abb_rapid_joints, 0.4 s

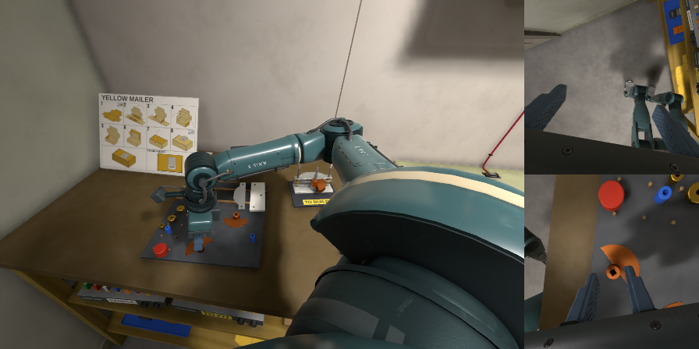R joints 75 57 -86 116 -102 74 2, 421 -193 57, 11 18 -98, 85 -53 0, 33. L joints -14 126 26 89 125 -98 14, 402 421 359, 0 0 -100, 0 -100 0, 110. Torso joints 378. Base. Head -48 37. Camera 87 -65 500, 53 -59 -60, -74 -67 0
T_ROB_R: MoveAbsJ [74.9,56.9,-86.0,116.4,-101.6,73.8,1.8], vmax, fine, tool0;
T_ROB_R: g_MoveTo 33.0;
T_ROB_L: MoveAbsJ [-13.6,125.9,25.9,88.7,124.9,-98.3,13.8], vmax, fine, tool0;
T_ROB_L: g_MoveTo 110.0;
Set_torso [377.8];
Set_base [0.0,0.0,0.0];
Set_head [-48.0,36.9];

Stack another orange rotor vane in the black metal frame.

T_ROB_R: MoveAbsJ [72.5,56.3,-87.1,115.0,-103.9,71.5,0.8], vmax, fine, tool0;
Set_base [0.0,0.1,0.0];
